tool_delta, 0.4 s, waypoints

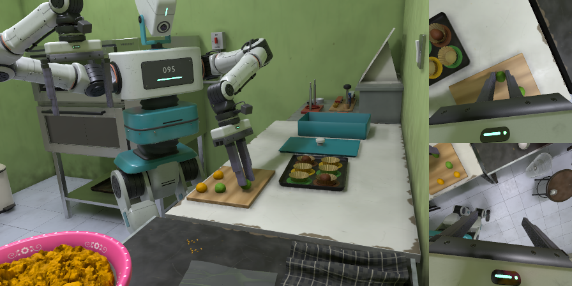R -352 145 931, 0 100 0, -83 0 -56, 128. L 65 392 969, 22 96 -19, -65 0 -76, 29. Base. Camera 438, -2 28 96, 100 7 0

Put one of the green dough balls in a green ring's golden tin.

R500500500 L517492459500500500499 B500500500
